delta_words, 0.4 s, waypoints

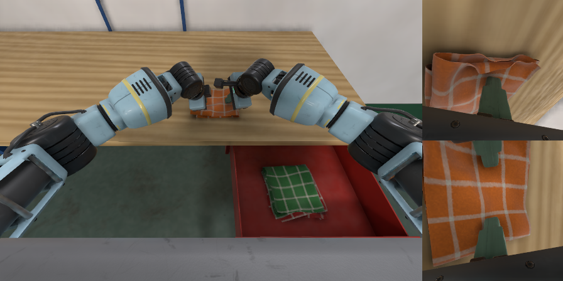R 66 457 509, -28 83 49, -18 -54 82, 0. L -28 456 508, 19 82 54, -10 -54 84, 0. Base. Head 0 55. Camera 1275, 0 82 57, 100 0 0

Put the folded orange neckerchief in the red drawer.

R down 1 away 1 tipaway 0 L down 3 tipaway 0 open 1 B469430500
